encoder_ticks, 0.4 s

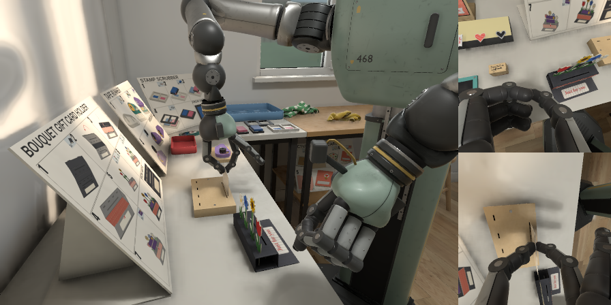R joints 112 56 -125 126 -69 7 7, 390 -267 81, -11 7 -99, -86 50 13, 0, tips 0 -6 144, 23 97 134, 0 7 146, -23 97 134. L joints 108 40 -129 127 -27 -23 -154, 507 53 101, 41 -45 -79, -73 -68 0, 0, tips 0 0 145, 23 -11 108, 0 -12 108, -23 -11 108. Torso joints 669. Base. Camera 788 216 355, -61 -71 -35, -75 66 -1
3324,2690,626,3484,1265,2132,2124,0,0,-6,144,23,97,134,0,7,146,-23,97,134,3279,2499,582,3488,1745,1783,292,0,0,0,145,23,-11,108,0,-12,108,-23,-11,108,669,0,0,2048

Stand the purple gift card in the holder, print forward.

3327,2522,665,3602,1262,1988,2368,1,0,2,140,23,89,140,0,-6,140,-23,86,141,3189,2465,559,3522,1841,1643,241,0,0,0,145,23,-11,109,0,-11,108,-23,-11,109,670,0,0,2048
